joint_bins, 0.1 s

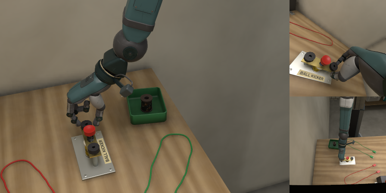R joints 6 76 87 -20 0, 650 -48 930, 0 0 -100, 99 -11 0, 16, tips 15 25 124, 15 69 125, 7 44 67. Torso joints 936. Base. Camera 595 694 1567, -10 -79 -61, -99 12 -1

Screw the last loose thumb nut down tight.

128 131 120 133 128 45 128 128 128 128 128 128 128 128 129 128 128 128 128
